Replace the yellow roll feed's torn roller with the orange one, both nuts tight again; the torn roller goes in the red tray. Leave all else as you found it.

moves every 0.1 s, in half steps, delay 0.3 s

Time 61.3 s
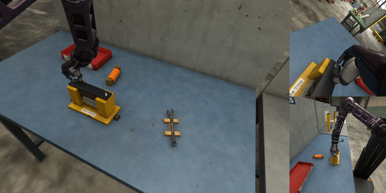C547 R437615374500600501410500544005t514527591i515552592m505536562r491534555l482533550e462511340

Rt501502498i501497497m500500499r500500499l500500499
Rt501505497i501495496m500500497r500500497l501500498
R497498499500474500500t501505498i501494497
R496498499502430499500t501506498i501493497m500500497l501501498
R495500497499394498500m500500497r500500498l501500498
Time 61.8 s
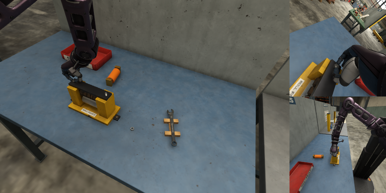C547 R437616374500600501410500544004t514526590i515549592m505536562r491534555l482533550e462511340

R494502496499380498500i501493497r500500498
R496502495499376498500m500500497r500500498l500500498
R496502495499378498500r500500498l500500498
R499502496499376498500m500500498r500500498
R499502496499376498500m500500498r500500498l500500498
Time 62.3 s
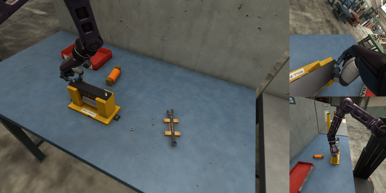C547 R437615374500600501401500486003t515527590i516548591m505536557r491534552l483533547e454513350

R499502496499376498500
R499502496499378498500
R501502496500376500500m500501499r500501499l500501499
R501502497500376500500
R501502497500376500500
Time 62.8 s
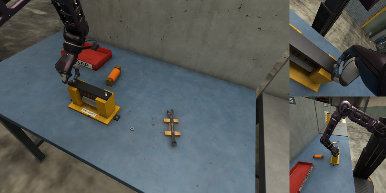C547 R436615373500600501462501408003t515527590i515548592m506536554r492534549l482533544e446518357

R501502497500376500500e458478508
R502502499500378500500t500507498r500501499l500501499
R502502499500376500500
R500502500500376500500
R500502500498376501500
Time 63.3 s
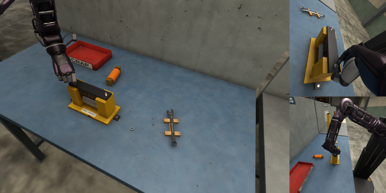C547 R437615373501600501560500420003t514527590i515548592m505537553r492535548l482534543e438515360

R499502498498402501500t501503499i501496498
R497504499498448501500t501500500i500499500
R497504499500510500500t500498500i500502500
R497502497500566500500t499496500i499504500
R495502497501604502500
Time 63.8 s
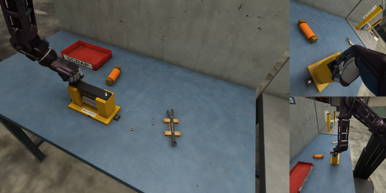C547 R438615373501600501600499507003t514527590i515548592m505537553r492536547l481535543e428508359

R493500498501618502500t500498500
R495500497499620503500t501502500i500502500m500499503r500499503l501498502
R495498497499620503500m500500505l501498504
R495500497501620502500t501502501m500500505r500498504l500499503
R495500497501620502500m500500505r500499505l500500502
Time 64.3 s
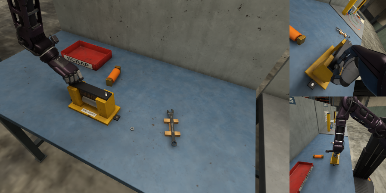C547 R437616373501600501590500457009t513523590i515552592m505537553r492536547l481535543e432512360

R496500499501618502500m500500505l500501503
R496498501501620502500
R496500501500618500500r500500502
R498500501500618500500l500500501
R498500501501618502500
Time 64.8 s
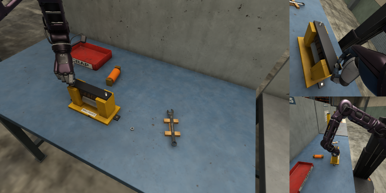C547 R437616373500600501511501401007t514525591i515553592m505537560r492534553l482533547e442518359

R500498500501618502500l500499501
R500498500501618502500
R501498502501618502500
R500498500501596502500i500495500
R499498498500552500500
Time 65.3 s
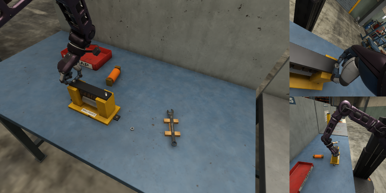C547 R436616374501600500422501437008t514525591i515553592m505537562r492534555l482534549e449516354

R497500499502514499500i500495500
Ri500499499
R497500499500472500500t501503498i501497498r500500499
R497500497500430500500t501506497i501495497m500500497r500500498l501500498
R497500497500396500500t501507497i501494497r500500497
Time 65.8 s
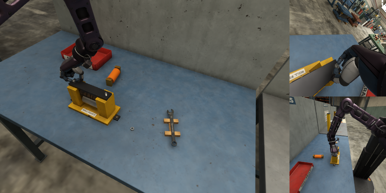C547 R437615374500600500400500496006t514525591i515550592m506537562r492534555l482533550e455513349

R497500497499384498500t500505498
R496500495499382498500t500506498i501494497m500500497r500500498l501500498
R496500495499380498500r500500498
R499500496499382498500m500500497r500500498l500500498
R499500496499380498500m500500497r500500498l500500498e465506522
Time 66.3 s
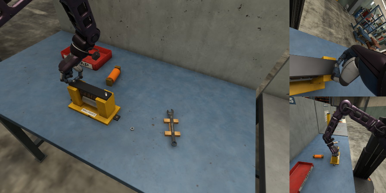C547 R437616374500600501420500441003t515527590i515549591m506537559r492533553l482533548e450516354

R499500496499380498500
R499500496499380498500m500500498r500500498l500500498
R501500497500380500500
R501500497500380500500m500501498r500501498l500501499
R501500497500382500500
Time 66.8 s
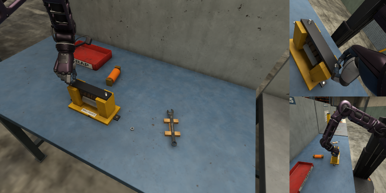C547 R437615373500600501508501400003t514527590i515549591m506537555r492533550l482533545e442518359

R502500499499382498500e454468501
R502500499499382498500
R502500499499382498500r499501499l500501499
R500500500500406500500t501503499i501497499r500501500
R499500498500452500500t500501500i500499500r500499500l500499500
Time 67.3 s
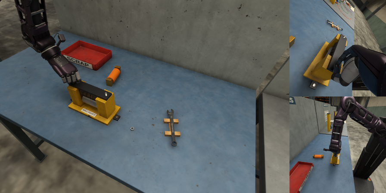C547 R437615373500600501589500454004t514527590i515549591m506538553r492534548l482534544e433512360

Rt500498500i500502500r500499500l500499501
R498500501t499497500i499503500
R498500501500502500500
Ri500501500
Rt500501500i500501500m500499502r500500501l501500501
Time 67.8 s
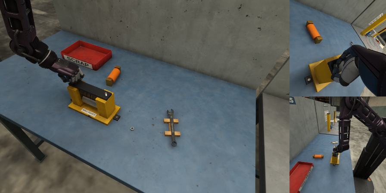C547 R438616373500600501599500515004t515527590i515550592m506538553r492534548l482534543e427508359

Rt501501501i500501500m500499505r500501504l500500501
Ri500502500m500498506r500500504l500499504
R499498498m500499506
R501498497m500500505r500500502
Rr500500502
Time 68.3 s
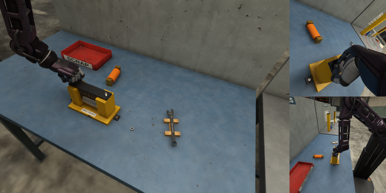C547 R437616373500600500599500514007t514525590i515552591m506537555r492534549l482534544e427508359

Rl501500501
Rr500500502l501500501
Rl500500501
R497500497500508500500r500500502l500500501
R497500497500546500500l500500501
R497498497500588500500
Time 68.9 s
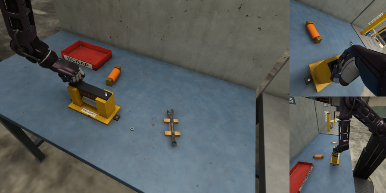C547 R438615373500600501599500514008t515525591i515554591m506537562r492534554l482533548e427507359

R497500497500612500500
R495500497501618502500t500500499
R495500497501618502500
R496500499501620502500
R496500499500620500500
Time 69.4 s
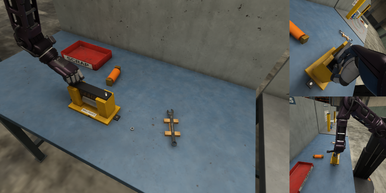C547 R437615373501600501594500466008t515525591i515554591m506537562r492534556l482533550e430510360

R496500499501620502500
R497500499501620502500
R498500501501620502500
R498500501499618503500
R498498501501618502500t500500501
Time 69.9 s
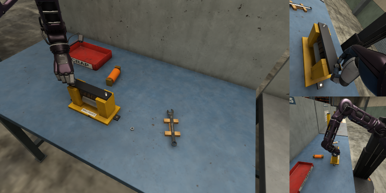C547 R437615373501600501521501402008t515525590i515554591m506537562r492534556l482533550e440517360

R498498501501618502500
R501498502500620500500
R501498502501618502500
R500498500501612502500t500505499i500495500
R499500498500572500500
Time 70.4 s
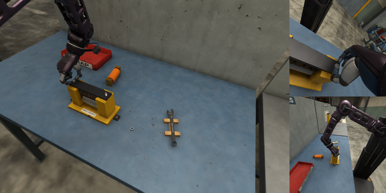C547 R436615374500600501428501430008t515525591i515554591m506537562r492534556l482533550e448516355

Rt500504500i500495500
Rt500498500i500499500
R497500499502490499500t501500499i501497498r500500499
R497500499502452499500t501503497i501495497m500500498r500500497l500501498
R495498497500412500500t501506497i501494497m500500497l501500498
